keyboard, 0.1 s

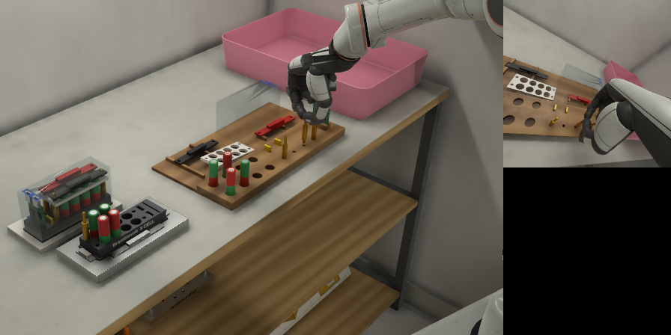R 143 741 1358, 0 100 0, -48 0 88, 0, tips 24 55 155, 26 75 157, 10 62 96, -14 58 85, -30 57 77. Camera 1604, 2 54 84, 100 -4 0

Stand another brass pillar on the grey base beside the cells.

> a7 r15 s7 q1 middle 0 1 -2 ring 0 0 -1 little 0 1 -1
